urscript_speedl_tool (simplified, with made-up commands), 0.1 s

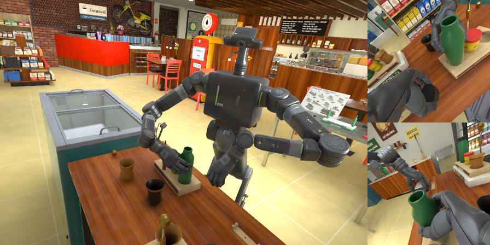R 70 562 863, 81 51 29, 34 -1 -94, 58, tips 16 12 125, 21 84 125, 3 86 125, -12 85 122, -28 81 109. L 214 579 777, 12 98 18, 88 -19 44, 41, tips 15 -18 124, 22 -74 125, 3 -75 126, -13 -67 122, -27 -69 110. Base. Camera 703, 4 38 92, 100 -10 0

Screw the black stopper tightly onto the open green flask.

right: speedl(in_tool([0.000, 0.000, 0.000, 0.00, 0.00, 0.00]), a=5)
right: rq_move(140)
right: set_thumb([0.000, 0.000, 0.000])
right: set_index([0.000, 0.000, 0.000])
right: set_middle([0.000, 0.000, 0.000])
right: set_ring([0.000, 0.000, 0.000])
right: set_little([0.000, 0.000, 0.000])
left: speedl(in_tool([0.032, 0.027, -0.232, -0.48, 0.30, -0.39]), a=5)
left: rq_move(185)
left: set_thumb([0.000, 0.000, 0.000])
left: set_index([0.000, 0.000, 0.000])
left: set_middle([0.000, 0.000, 0.000])
left: set_ring([0.000, 0.000, 0.000])
left: set_little([0.000, 0.000, 0.000])
set_base([0.000, 0.000, 0.00])
